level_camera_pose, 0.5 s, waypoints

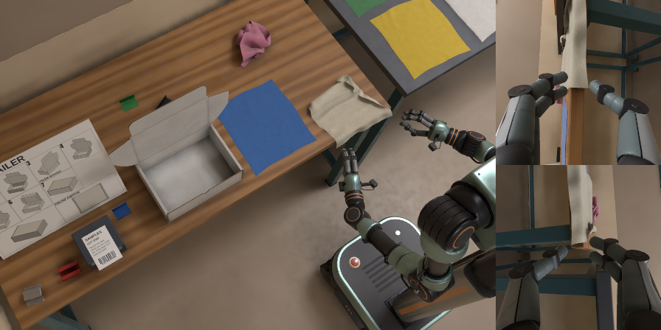R 659 1675 857, -89 15 44, -9 -98 15, 30, tips 0 -24 146, 12 23 146, -12 23 147. L 438 1678 717, -5 16 99, 9 98 -16, 30, tips 0 25 145, 12 -23 146, -12 -23 147. Base. Camera 2476, 6 93 37, 100 -6 0
R665919464411515544491402515030t500500500i500500500m500500500 L610919429495516599509598484030t500500500i500500500m500500500 B500500500

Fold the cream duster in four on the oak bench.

R663920465411511544493401511050t500490500i500509500m500510500 L609921431495512599507599489050t500510500i500490500m500490500
